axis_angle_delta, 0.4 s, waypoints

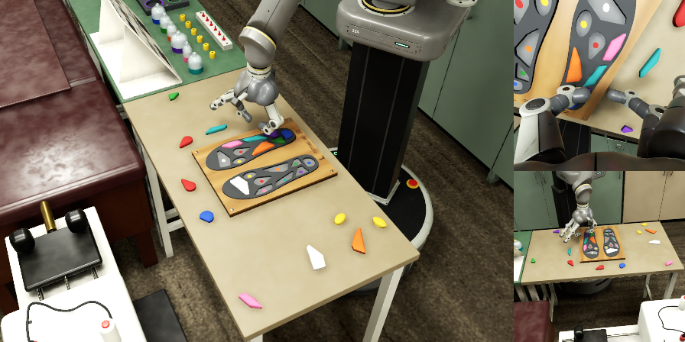R 396 -197 60, 0 -7 -100, -13 -99 7, 27, tips 0 -27 158, 30 123 158, 0 24 159, -30 125 157. Base. Camera 1303 374 986, -59 -37 -72, -52 85 -1

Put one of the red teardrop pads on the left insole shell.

position: 8.9 -13.2 -0.3; rotation: 0.02 0.03 1.00 21.5; gripper: 2.7; thumb: 0.0 0.1 0.0; index: 0.0 0.1 0.0; middle: 0.0 0.1 0.0; ring: 0.0 0.0 0.1
base: 0.0 0.0 0.0
